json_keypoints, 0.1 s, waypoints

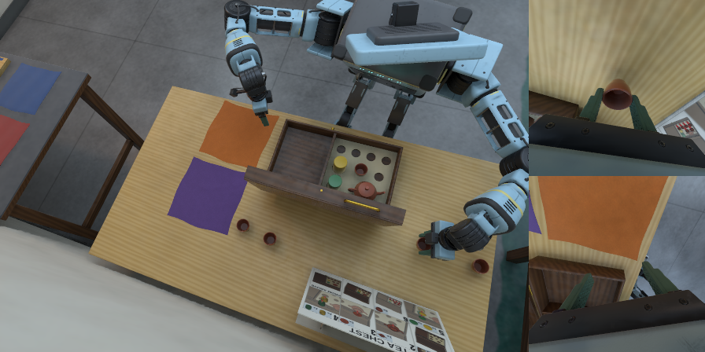R 438 -331 136, -5 7 -100, -82 -58 0, 87. L 612 366 64, 9 -24 -97, 94 34 0, 46. Base. Camera 962 108 1222, -25 -27 -93, -49 86 -11
{"right": {"points": [444.0, -340.0, 255.7, 481.8, -300.5, 136.3, 394.6, -361.8, 136.0]}, "left": {"points": [601.4, 395.8, 180.2, 643.7, 377.6, 64.5, 581.1, 355.2, 64.3]}, "base": [0.0, 0.0, 0.000]}

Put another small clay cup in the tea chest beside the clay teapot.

{"right": {"points": [444.0, -339.3, 255.7, 481.8, -299.7, 136.4, 394.6, -361.1, 136.0]}, "left": {"points": [569.7, 391.0, 209.8, 611.3, 371.3, 94.5, 551.5, 349.2, 94.3]}, "base": [0.5, 0.0, 0.000]}
